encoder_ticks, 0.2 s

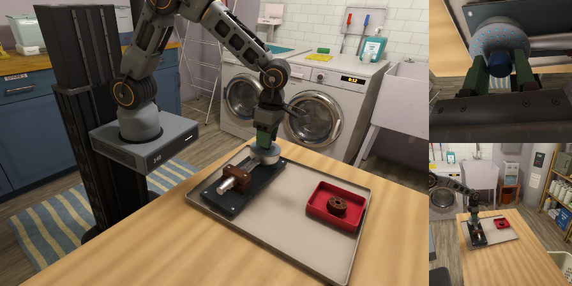R joints -11 23 103 0 53 -168, 502 85 106, 0 0 -100, -3 -100 0, 38. Torso joints 427. Base. Camera 709 -529 468, -46 73 -52, 84 54 2
1924,2312,3222,2048,2655,142,38,427,0,0,2048

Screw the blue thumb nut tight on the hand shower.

1925,2312,3222,2048,2655,143,27,427,0,0,2048
